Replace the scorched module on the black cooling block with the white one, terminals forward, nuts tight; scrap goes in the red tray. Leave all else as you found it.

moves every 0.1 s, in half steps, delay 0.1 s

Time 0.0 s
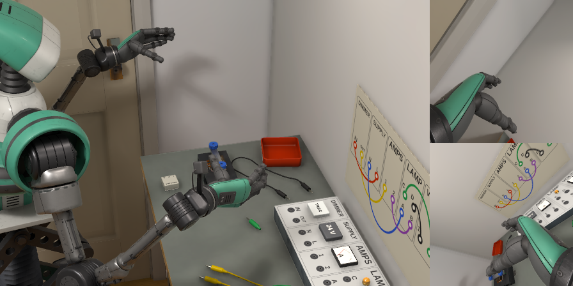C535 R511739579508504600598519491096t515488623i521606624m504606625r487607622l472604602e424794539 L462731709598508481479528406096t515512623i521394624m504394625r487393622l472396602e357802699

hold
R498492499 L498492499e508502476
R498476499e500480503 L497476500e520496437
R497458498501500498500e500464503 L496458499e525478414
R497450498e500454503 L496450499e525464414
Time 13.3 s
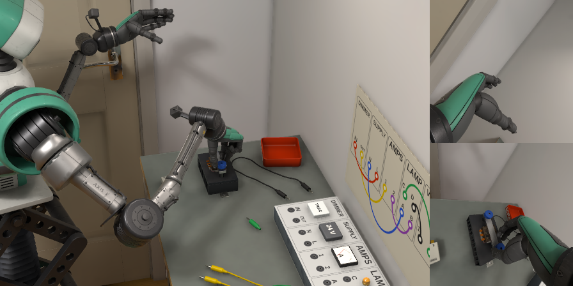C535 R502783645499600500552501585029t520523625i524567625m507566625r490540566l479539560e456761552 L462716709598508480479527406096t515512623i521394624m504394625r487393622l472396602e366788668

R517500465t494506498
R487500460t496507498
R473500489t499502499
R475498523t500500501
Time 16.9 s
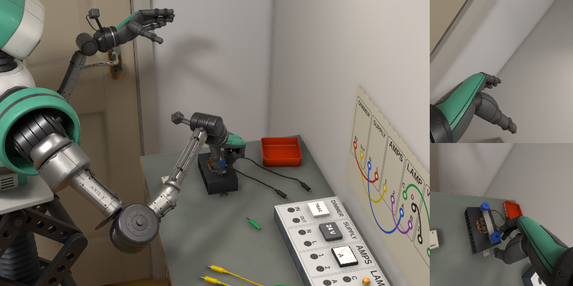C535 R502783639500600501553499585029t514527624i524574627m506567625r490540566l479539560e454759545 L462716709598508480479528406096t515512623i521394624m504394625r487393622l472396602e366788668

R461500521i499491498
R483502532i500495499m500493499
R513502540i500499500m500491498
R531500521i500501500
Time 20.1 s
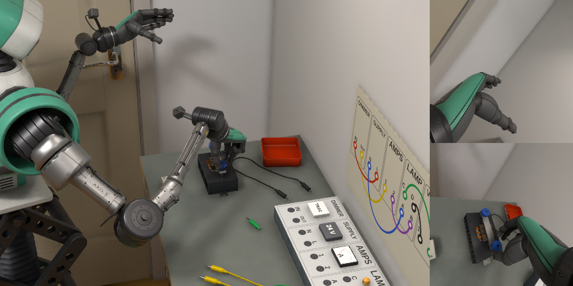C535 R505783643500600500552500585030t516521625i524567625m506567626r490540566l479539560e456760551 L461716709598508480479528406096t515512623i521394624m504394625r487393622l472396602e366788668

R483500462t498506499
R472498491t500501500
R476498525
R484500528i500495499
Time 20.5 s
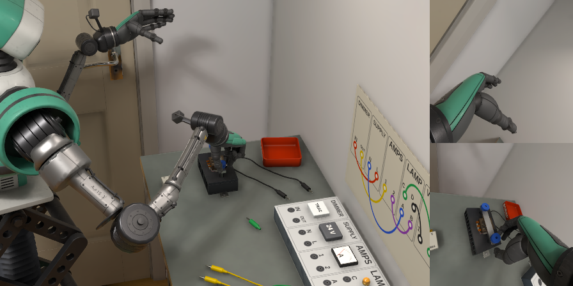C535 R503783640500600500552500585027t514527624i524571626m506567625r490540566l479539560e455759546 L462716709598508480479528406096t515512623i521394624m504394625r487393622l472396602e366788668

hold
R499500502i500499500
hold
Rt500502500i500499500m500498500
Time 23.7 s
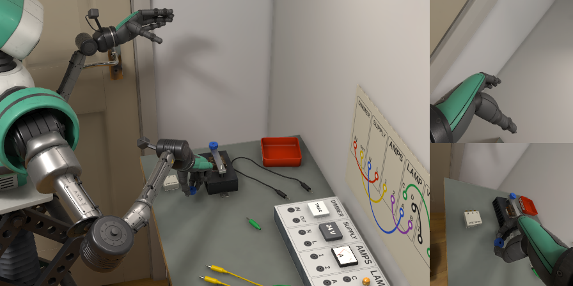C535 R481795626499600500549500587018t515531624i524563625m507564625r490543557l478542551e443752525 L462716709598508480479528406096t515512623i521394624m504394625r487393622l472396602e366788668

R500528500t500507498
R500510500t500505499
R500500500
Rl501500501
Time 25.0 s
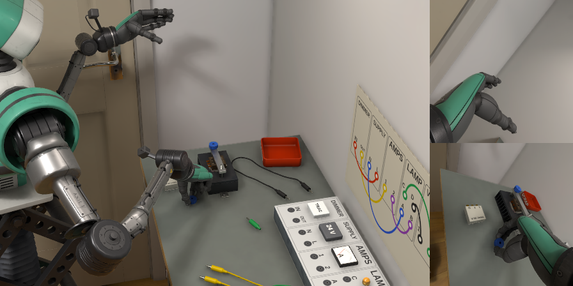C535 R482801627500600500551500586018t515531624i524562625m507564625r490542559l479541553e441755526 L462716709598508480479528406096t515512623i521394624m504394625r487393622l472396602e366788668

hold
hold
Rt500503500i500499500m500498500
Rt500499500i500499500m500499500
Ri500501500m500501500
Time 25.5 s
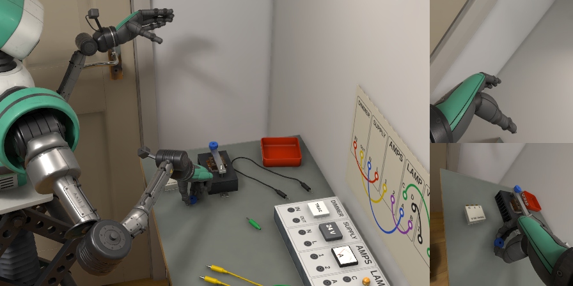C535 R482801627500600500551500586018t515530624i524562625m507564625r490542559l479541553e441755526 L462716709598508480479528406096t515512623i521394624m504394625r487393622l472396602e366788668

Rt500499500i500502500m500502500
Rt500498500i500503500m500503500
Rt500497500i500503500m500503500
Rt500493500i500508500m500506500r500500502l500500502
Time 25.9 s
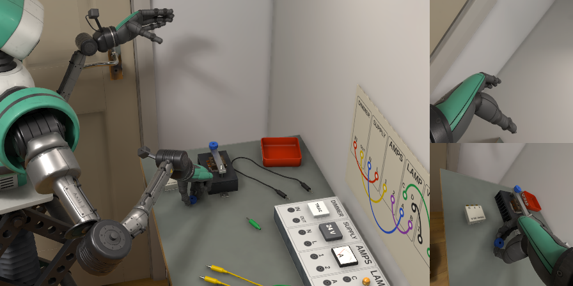C535 R482801627500600500551500586022t515528624i524564625m507567626r490542559l479541553e441755526 L462716709598508480479528406096t515512623i521394624m504394625r487393622l472396602e366788668

Rl500498503
Rr500497504l501498503
Rr500498505l501498503
Rr500498503l500500502
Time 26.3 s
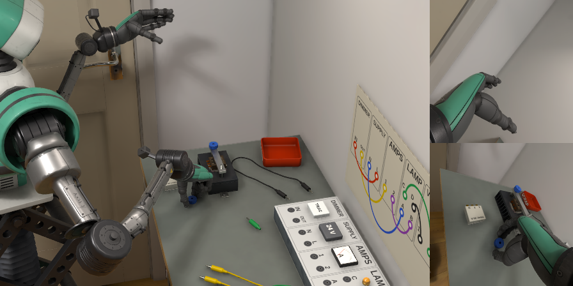C535 R482801627500600500551500586035t515522624i524572625m507572626r490541561l479539556e441755526 L462716709598508480479528406096t515512623i521394624m504394625r487393622l472396602e366788668

Rr500500502
R500498500r500500502l500500501
R500494500l500500502
R500488500
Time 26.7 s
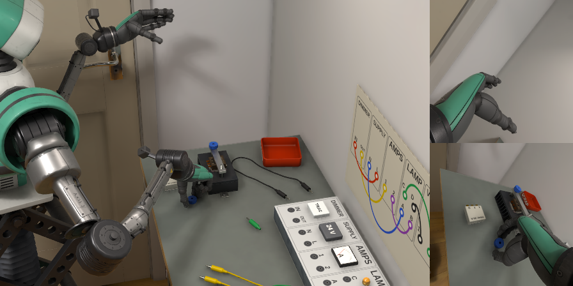C535 R482801627500600500551500586036t515522624i524572625m507572626r490540566l479539558e441755526 L462716709598508480479528406096t515512623i521394624m504394625r487393622l472396602e366788668

R500484500
R500470500
R500450500500502500500
R501430506
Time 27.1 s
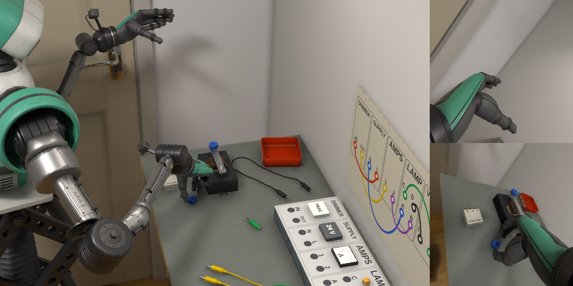C535 R482796626500600500552500586036t515522624i524572625m507572626r490540566l478539560e442753525 L462716709598508480479528406096t515512623i521394624m504394625r487393622l472396602e366788668

R505414516
R514424538
R525452567
R532474587
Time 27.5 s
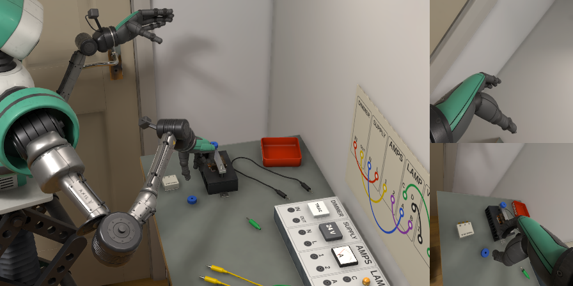C535 R484780632500600500552500585036t515522624i524572625m507572626r490540566l478539560e447753530 L462716709598508481479528406096t515512623i521394624m504394625r487393622l472396602e366788668

R533480595
R532482597
R533484595500500497500
R532496587
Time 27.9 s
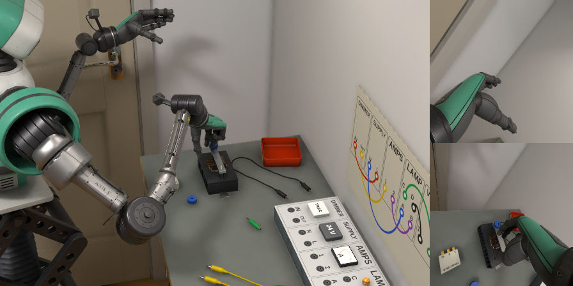C535 R491776652499600500552501585036t515522624i524572625m507572626r490540566l478539560e457760553 L462716709598508481479527406096t515512623i521394624m504394625r487393622l472396602e366788668

R528516576
R519536552
R509548522
R503540502
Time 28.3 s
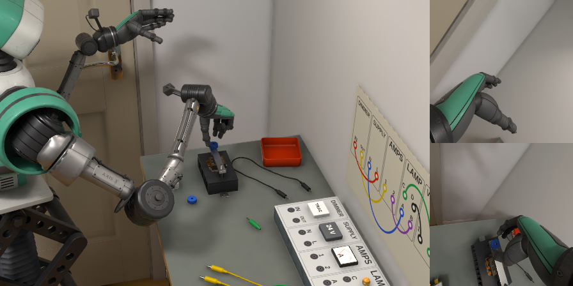C535 R496780666500600499552501585036t515522624i524572625m507572626r490540566l478539560e460761570 L462716709598508481479527406096t515512623i521394624m504394625r487393622l472396602e366788668

R500520497
hold
hold
R498500499t500503500i500497500m500497500
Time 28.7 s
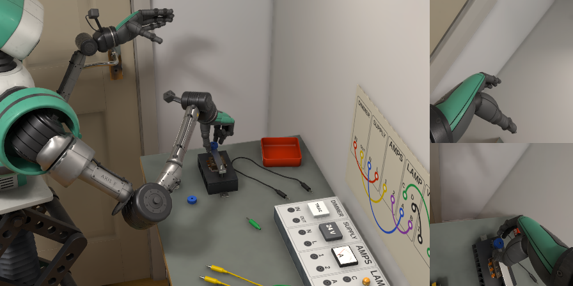C535 R496784666500600500552500585036t515522624i524572625m507572626r490540566l478539560e459763569 L462716709598508480479528406096t515512623i521394624m504394625r487393622l472396602e366788668

R498500496t500505499i499498499m499497499
R494500488t501519495i499491498m499491497r500501498l500501498
R488500483t500502500i500497500m500497500r499500500l501500500
R475500493t501511497i499494499m500494498r500500499l501500499
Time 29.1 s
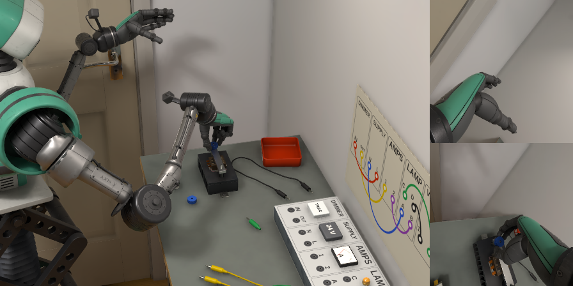C535 R495784665500600500552500585019t516533622i524568624m506567624r490540565l478539559e459763568 L462716709598508480479528406096t515512623i521394624m504394625r487393622l472396602e366788668

R467500510t502520492i498487496m500486495r500500497l500500497
R481502531l501500497
R508502539t501512495i499492498m499482494r500500497l501500497
R530498517t498478508i502509504m500503502r500500502l500500502
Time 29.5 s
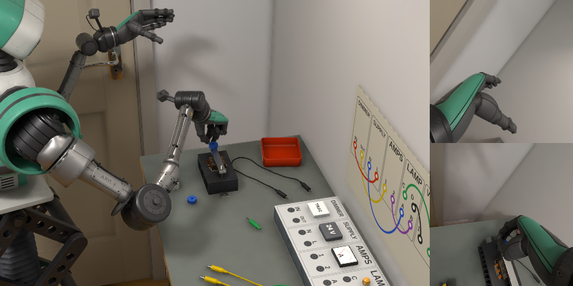C535 R492784669500600500552500585000t517549616i522558622m506560622r490540563l479539556e458764569 L462716709598508480479527406096t515512623i521394624m504394625r487393622l472396602e366788668

R536498489r500501503
R540500477t498480506i501507502l500500503
R540504467t491480505r500500502l500500502
R519504452t488477505
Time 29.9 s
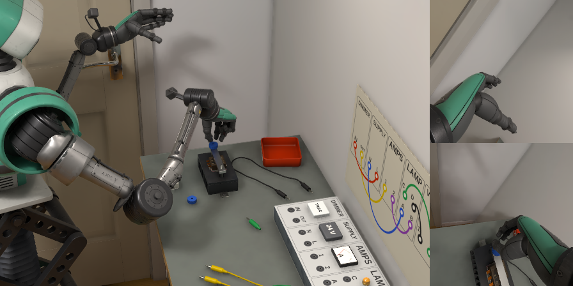C535 R498783670500600501551499586011t529541620i524567625m507567625r490541565l479539559e459762572 L461716710598508481479527406096t515512623i521394624m504394625r487393622l472396602e366788668

R498504440t480475505
R485506456t473470505
R475512493t478481501
R461508518t498503500
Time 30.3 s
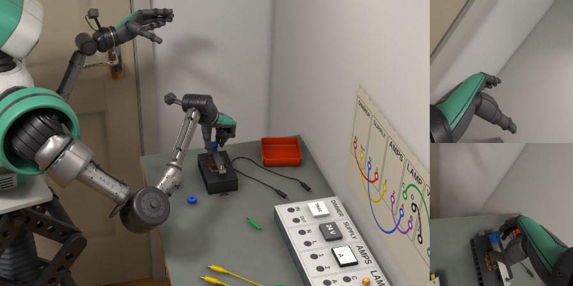C535 R497783662501600501553498585039t510517625i524574626m507567626r490540566l479539560e458763565 L462716708598508480479528406096t515512623i521394624m504394625r487393622l472396602e366788668

R456508525t506511500i500490499
R476506535i500491499
R508504539t504506499i500497499m500493498
R531498519i500501500m500497499
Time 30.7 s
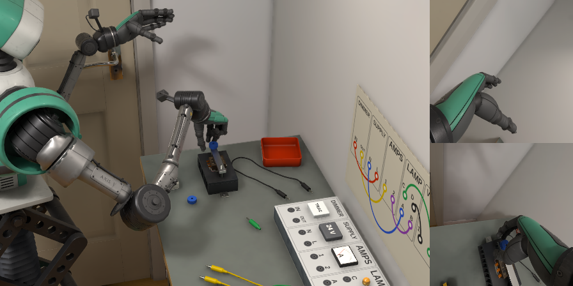C535 R492784669500600500552500585027t514525625i524565625m507568626r490540566l479539560e458764569 L462716709598508480479527406096t515512623i521394624m504394625r487393622l472396602e366788668

R536500489t501501500i500502500
R540500477m500501500
R539500475i500501500
R515500466t494508498
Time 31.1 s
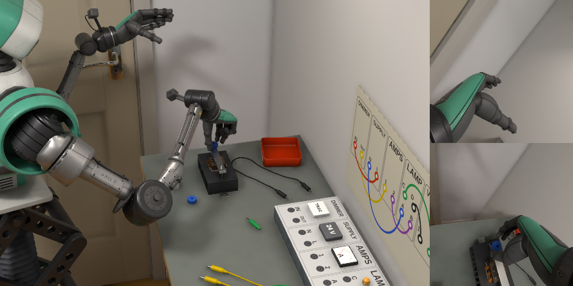C535 R499784667500600500552500585032t518520625i524566625m506567625r490540566l479539560e459763572 L461716709598508480479528406096t515512623i521394624m504394625r487393622l472396602e366788668

R484502458t497506499
R467500480t500501500
R463498509
R455500523i500494499
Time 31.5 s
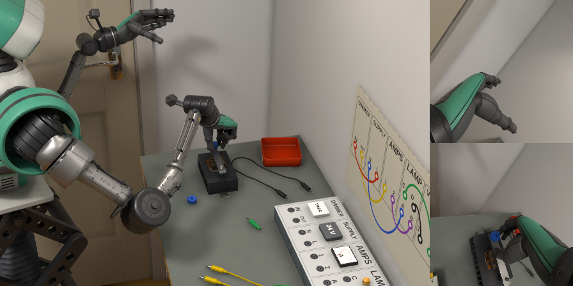C535 R497784662501600501553499585029t514527624i524574626m506567625r490540566l479539560e458763565 L462716709598508480479528406096t515512623i521394624m504394625r487393622l472396602e366788668

R460500523i499491499
R482500534i499493499m500494499
R513500540i500499500m500492499
R530498520m500497500
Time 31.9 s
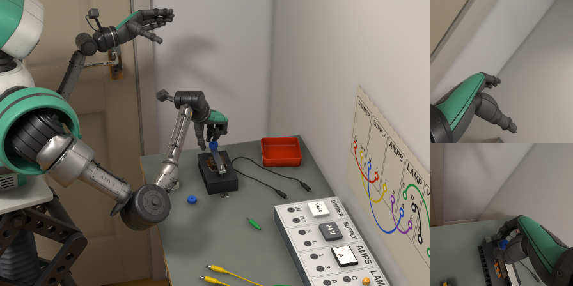C535 R492784668500600500552500585025t515526624i523565625m506568625r490540566l479539560e458764570 L462716709598508480479528406096t515512623i521394624m504394625r487393622l472396602e366788668

R534500491i500502500e509488494
R540500477m500501500
R539500475
R517500465t494508499
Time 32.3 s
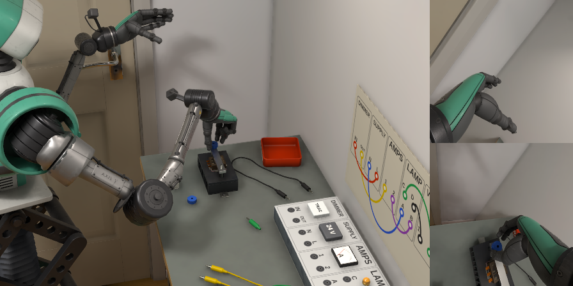C535 R499783667500600500552500585032t518520625i524567625m506566625r490540566l479539560e460762571 L461716709598508480479528406096t515512623i521394624m504394625r487393622l472396602e366788668

R486500459
R467500480t500502499
R463498509t501500500
R455500523t501499500i500494499
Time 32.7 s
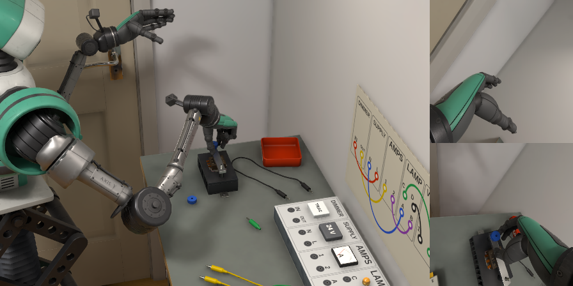C535 R497784662501600501553499585028t514528624i523574626m506567625r490540566l479539560e459762565 L462716709598508480479528406096t515512623i521394624m504394625r487393622l472396602e366788668

R460500523i500491499
R482502534i500493499
R513500540i500499500m500492498
R531498519i500501500
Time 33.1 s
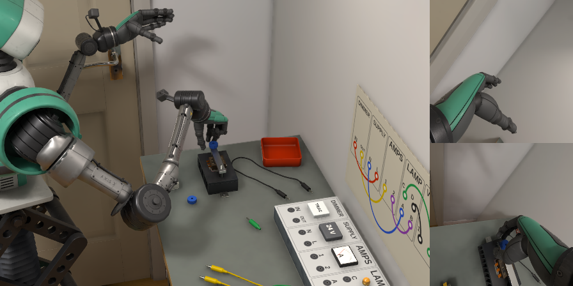C535 R492784669500600500552500585025t515527624i524565625m506568625r490540566l479539560e458764569 L462716709598508480479528406096t515512623i521394624m504394625r487393622l472396602e366788668

R534500491m500499500
R539500479i500501500m500501500
R539500475t495503499
R517500465t494507499m500501500
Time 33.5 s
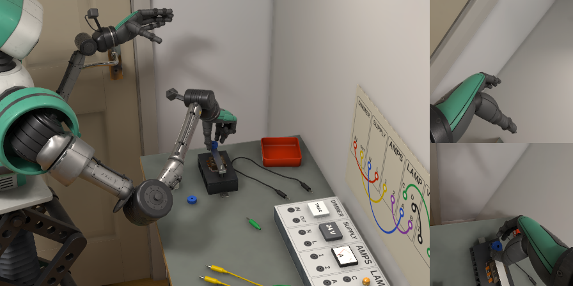C535 R499783667500600500552500585032t519520625i524567625m506566625r490540566l479539560e460762571 L461716709598508480479528406096t515512623i521394624m504394625r487393622l472396602e366788668

R487502460t496507499
R473500489t500502500
R475498523t501500500
R481498528
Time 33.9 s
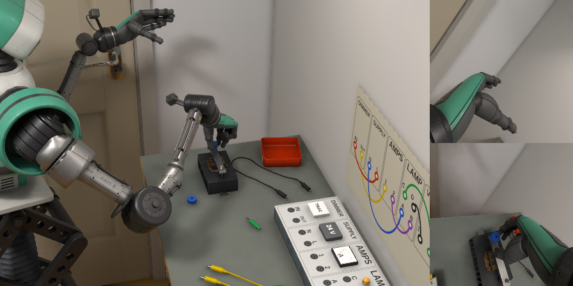C535 R497784663500600500552499585026t514527624i524570626m506567625r490540566l479539560e459763566 L462716709598508480479528406096t515512623i521394624m504394625r487393622l472396602e366788668

R492498514i500497500
Ri500499500
hold
hold
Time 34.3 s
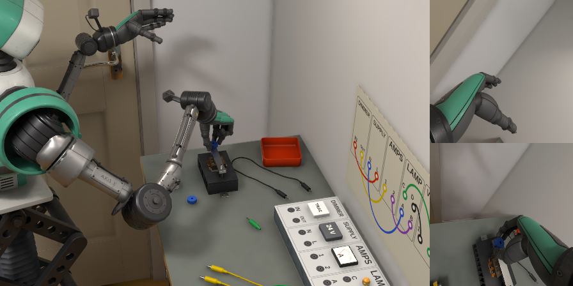C535 R496783666500600500552500585025t515527624i524567625m506567625r490540566l479539560e459763569 L462716709598508480479528406096t515512623i521394624m504394625r487393622l472396602e366788668

hold
R494500491i500501500
R486500485
R475498493
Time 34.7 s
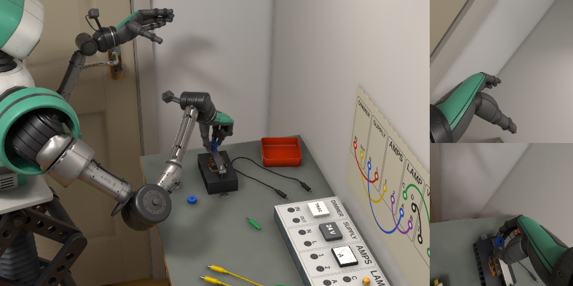C535 R495783665500600500552500585026t515527624i524568625m506568625r490540566l479539560e459763568 L462716709598508480479527406096t515512623i521394624m504394625r487393622l472396602e366788668

R468500509i500497500
R484502531m500493499
R511500541i500499500m500491498
R531498521m500496499
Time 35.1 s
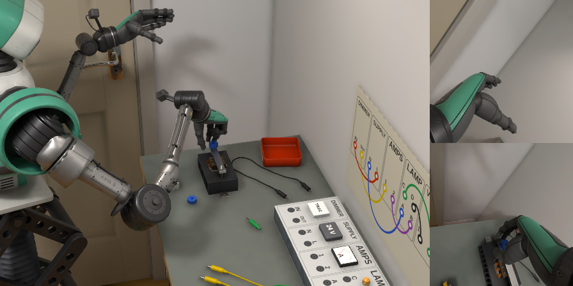C535 R492784669500600500552500585025t515527624i524567626m506568625r490540566l479539560e458764569 L462716709598508480479528406096t515512623i521394624m504394625r487393622l472396602e366788668

R534500491m501500500
R538500476m500502500
R541500473
R519500464t493507499m500501500
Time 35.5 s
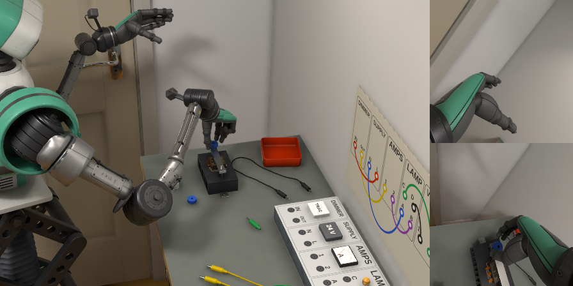C535 R498783667500600500552500585032t519520625i524567625m506567625r490540566l479539560e459762572 L461716709598508480479528406096t515512623i521394624m504394625r487393622l472396602e366788668

R489502459t495508499
R467500480t499502500
R461498508t501499500
R455500523
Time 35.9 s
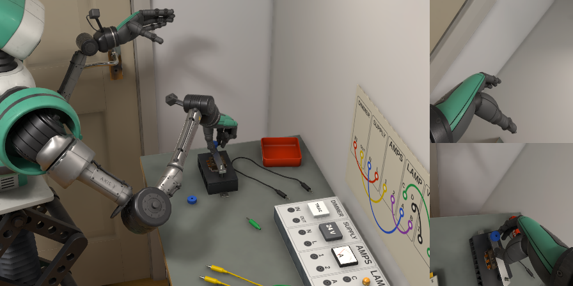C535 R497783662501600500553499585028t514528624i524574627m506567625r490540566l479539560e459763565 L462716709598508480479528406096t515512623i521394624m504394625r487393622l472396602e366788668

R460500523i499491498
R483500532i499494499m500494499
R513500540i500499500m500492499
R533498520i500501500
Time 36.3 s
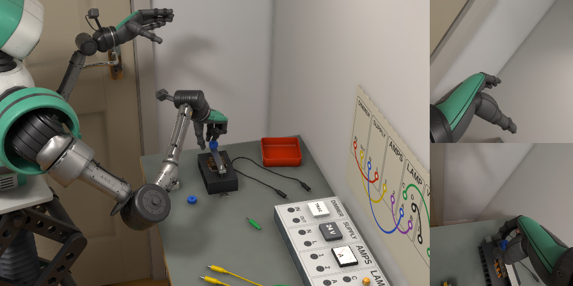C535 R492783668500600500552500585025t515526624i523565625m507568625r490540566l479539560e458764569 L462716709598508480479528406096t515512623i521394624m504394625r487393622l472396602e366788668

R536500492m499500500
R540500477i500501500m500501500
R537500475t497505499
R513500467t497508499m500501500
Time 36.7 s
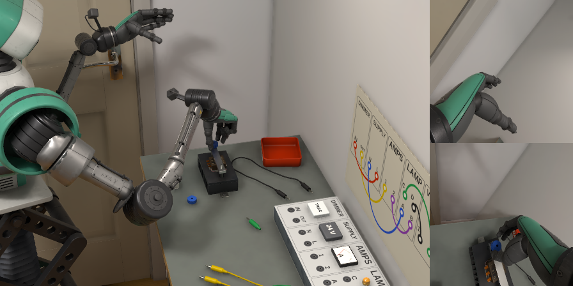C535 R499783667500600500552500585031t515521625i523567625m506567625r490540566l479539560e459762572 L461716709598508480479528406096t515512623i521394624m504394625r487393622l472396602e366788668

R483500460t499505499e495498454
R467498480t500501500
R463498509
R456500522i500494499
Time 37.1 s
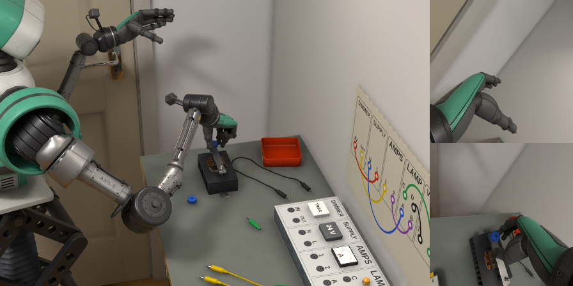C535 R497783662501600501552499585028t514527624i524574626m506567625r490540566l479539560e459762565 L462716709598508480479528406096t515512623i521394624m504394625r487393622l472396602e366788668

R460500523t501499500i500491499
R485502534i499493499m501494498
R514500541i500499500m500492498
R533500520
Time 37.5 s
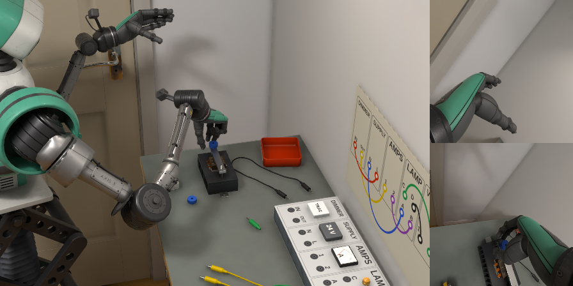C535 R492783668500600500552500585025t515526624i524565625m506568625r490540566l479539560e458763569 L462716709598508480479528406096t515512623i521394624m504394625r487393622l472396602e366788668

R534500491i500502500m500500501
R537500478
R539500475t495503500i500501500m500501500
R517500465t495508499
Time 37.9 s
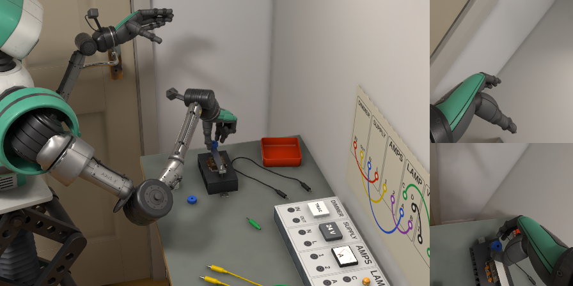C535 R499783667500600500552500585031t517521625i524567625m506567626r490540566l479539560e460762571 L461716709598508480479528406096t515512623i521394624m504394625r487393622l472396602e366788668

R483500460
R466500482t500501500
R463498509
R457500523i500494499
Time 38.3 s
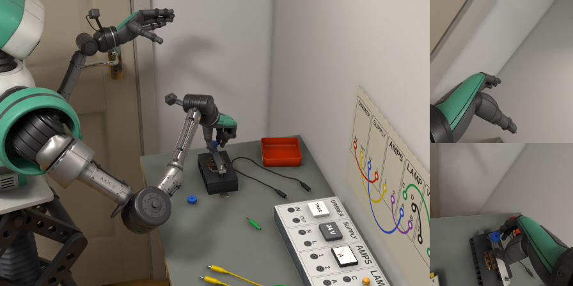C535 R497783662501600501552499585028t514527624i524574626m506567625r490540566l479539560e459762565 L462716709598508480479528406096t515512623i521394624m504394625r487393622l472396602e366788668

R461500521i499491499
R485502534i499494499
R513502540i500499500m500492499
R531498519i500501500
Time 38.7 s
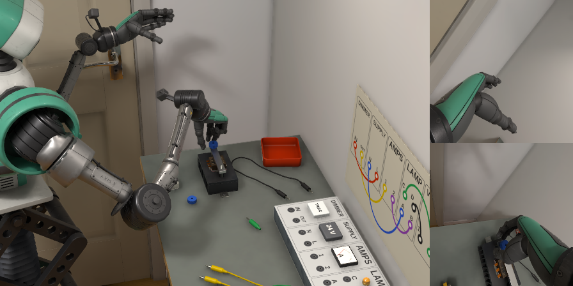C535 R492783669500600500552500585025t514527624i523565625m506568625r490540566l479539560e458764569 L462716709598508480479528406096t515512623i521394624m504394625r487393622l472396602e366788668

R534498491i500502500m500499500
R539500479m500501500
R539500475
R515500466t497507499m500501500
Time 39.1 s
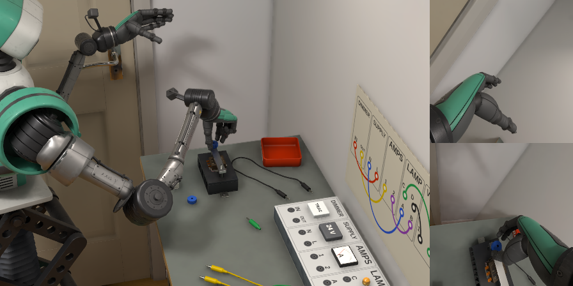C535 R499783667500600500552500585031t515521625i523567625m506566625r490540566l479539560e460762571 L461716709598508480479528406096t515512623i521394624m504394625r487393622l472396602e366788668

R485500461t499505499
R473500489t500501500
R476498525
R483500530i500496500
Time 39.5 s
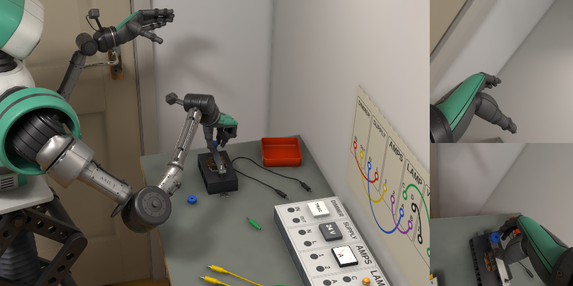C535 R497783663500600500552499585027t514527624i524571626m506567625r490540566l479539560e459763566 L462716709598508480479528406096t515512623i521394624m504394625r487393622l472396602e366788668

hold
Ri500499500
hold
R500498497
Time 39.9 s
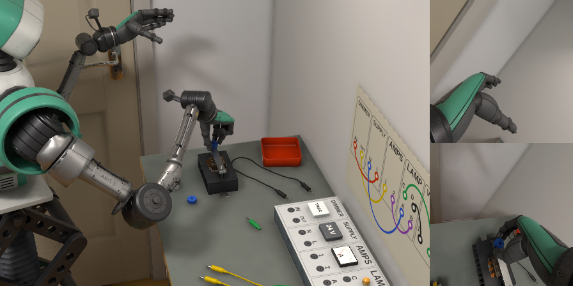C535 R496783666500600500552500585025t514527625i523566625m506567625r490540566l479539560e459763569 L462716709598508480479528406096t515512623i521394624m504394625r487393622l472396602e366788668

R494500491
R486502485
R475502493
R468502509
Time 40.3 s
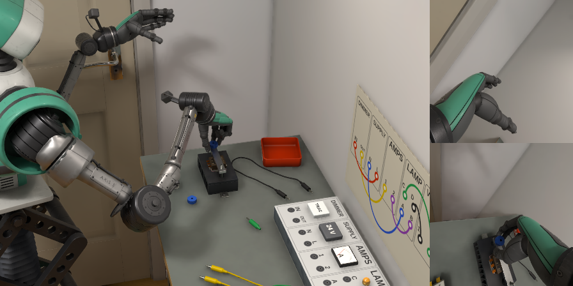C535 R494783664501600500552499585029t514527625i524569626m506571626r490540566l479539560e458763567 L462716709598508480479527406096t515512623i521394624m504394625r487393622l472396602e366788668

R485502529m500494499
R513500540m500492498
R531498521
R536500492m500500499
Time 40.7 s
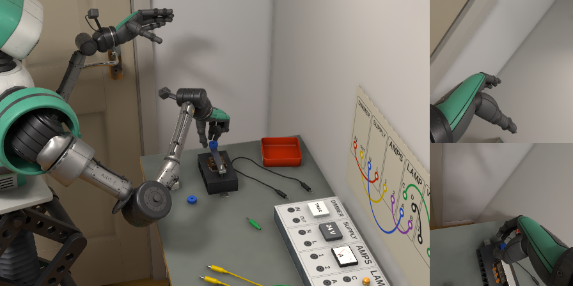C535 R494783670500600500552500585025t514527625i523567625m506566625r490540566l479539560e459764572 L462716709598508480479528406096t515512623i521394624m504394625r487393622l472396602e366788668

R538500476m500501501
R538500473
R515500466t495508498
R485500461t499504499
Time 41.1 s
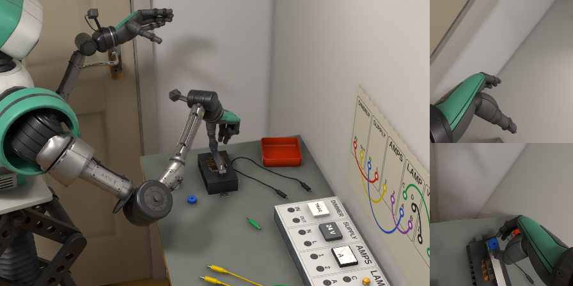C535 R500783666500600500552500585027t515525625i523567625m506567626r490540566l479539560e460762571 L462716709598508480479528406096t515512623i521394624m504394625r487393622l472396602e366788668

R467498480t500501500
R464498508t501499500
R456500522e500502510
R460500523i500491498m500500499
